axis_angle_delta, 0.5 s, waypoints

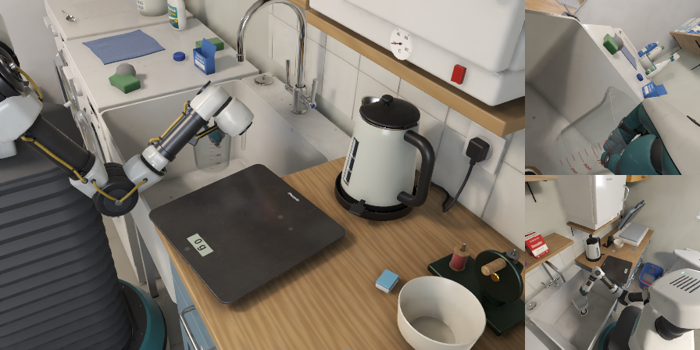R 495 -81 880, 18 30 -94, -11 95 28, 0, tips 14 39 124, 17 54 125, 4 51 124, -12 51 121, -28 58 109. Camera 93 -1108 1605, 37 70 -61, 88 -47 0

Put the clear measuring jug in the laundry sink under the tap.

position: 5.5 3.1 -8.7; rotation: 0.02 -0.02 1.00 9.7; thumb: 0.3 2.9 -1.4; index: 0.3 -2.0 -0.9; middle: 0.0 -0.3 -0.2; ring: 0.0 -0.5 -0.2; little: 0.1 -0.1 0.0
